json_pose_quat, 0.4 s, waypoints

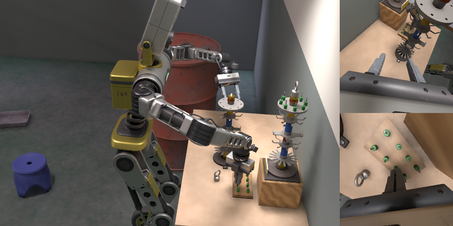R 450 -211 50, 0 0 -100, 87 -49 0, 2. L 406 158 247, 28 -67 -68, -92 -39 0, 56. Base. Camera 339 -1601 1205, -11 85 -52, 99 14 1
{"right": {"position": [0.450, -0.211, 0.050], "rotation": [0.000, 0.864, 0.504, 0.000], "gripper": 0.002}, "left": {"position": [0.406, 0.158, 0.247], "rotation": [0.219, 0.765, -0.507, 0.331], "gripper": 0.056}, "base": [0.000, 0.000, 0.000]}

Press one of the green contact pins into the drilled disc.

{"right": {"position": [0.451, -0.210, 0.088], "rotation": [0.000, 0.864, 0.503, 0.001], "gripper": 0.000}, "left": {"position": [0.405, 0.158, 0.248]}}
